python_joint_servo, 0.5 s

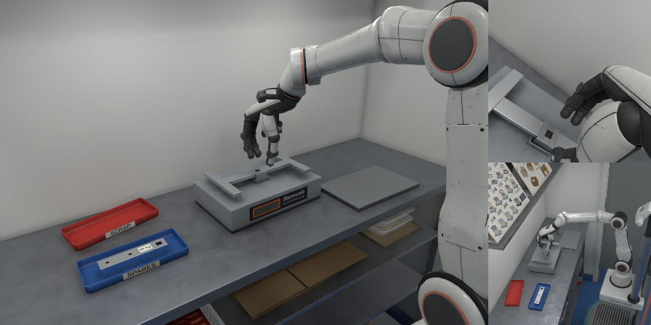R joints 4 7 100 2 43 -32, 675 15 144, 1 1 -100, 99 16 1, 49, tips 21 31 177, 34 101 178, 9 101 178, -14 57 93, -31 55 84. Torso joints 368. Base. Camera -151 450 531, 83 -38 -40, -43 -90 -3
arm.servo_j([0.061, 0.116, 1.749, 0.035, 0.751, -0.552])
arm.gripper.move(0.049)
arm.move_thumb(0.021, 0.031, 0.177)
arm.move_index(0.034, 0.101, 0.178)
arm.move_middle(0.009, 0.101, 0.178)
arm.move_ring(-0.014, 0.057, 0.093)
arm.move_little(-0.031, 0.055, 0.084)
torso.move(0.368)
base.move(0.000, 0.000, 0.000)

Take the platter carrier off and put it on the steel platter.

arm.servo_j([0.020, 0.130, 1.799, -0.001, 0.675, -0.453])
arm.gripper.move(0.048)
arm.move_ring(-0.014, 0.057, 0.094)
arm.move_little(-0.030, 0.055, 0.084)
